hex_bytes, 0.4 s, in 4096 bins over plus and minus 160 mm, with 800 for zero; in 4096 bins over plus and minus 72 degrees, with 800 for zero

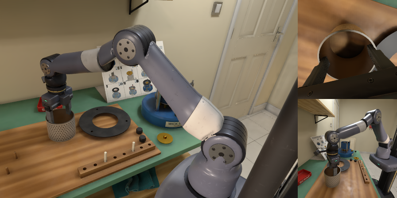R -299 554 721, 0 100 0, 42 0 91, 81. Base. Camera 650, 5 51 86, 99 -10 0

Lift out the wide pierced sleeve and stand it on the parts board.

8057FF8118008008005A5800800800
